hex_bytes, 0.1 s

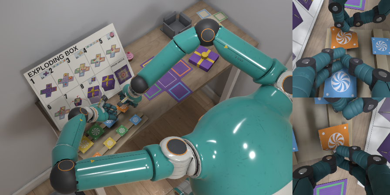R -88 1183 710, -28 93 25, -70 -37 61, 0, tips 0 -4 144, 12 1 144, -12 0 144. L -145 1179 658, 44 73 52, 75 2 -66, 0, tips 0 7 144, 12 -2 146, -12 -4 146. Base. Camera 2021, 0 85 52, 100 0 0

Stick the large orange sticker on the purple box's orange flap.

8008047F7800800800FFF8008008008008008008008008008048017FB800800800FFF800800800800800800800800800800800800
